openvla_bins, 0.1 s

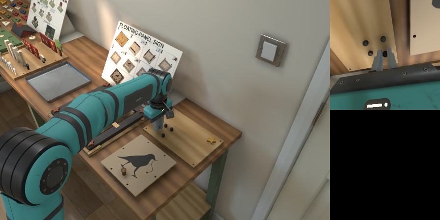R -27 69 1126, -1 75 66, -71 46 -53, 13. Base. Camera 1642, 0 -75 -67

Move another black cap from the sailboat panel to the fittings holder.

128 129 128 128 128 128 0 128 128 128
